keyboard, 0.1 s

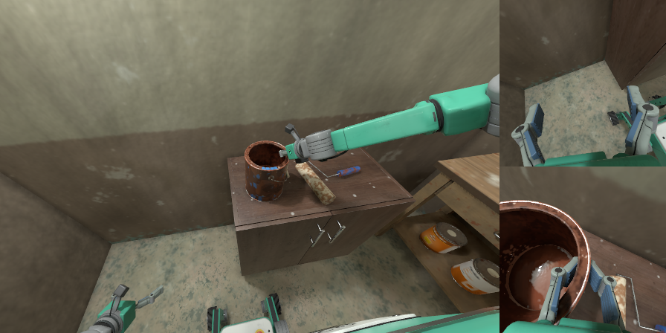R 140 444 524, -30 69 66, 91 -2 42, 8. L -372 709 109, 0 71 71, 100 0 0, 116. Base. Head -10 45. Camera 1421, 0 71 71, 100 0 0

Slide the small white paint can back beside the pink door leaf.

R> f1 l1 z40
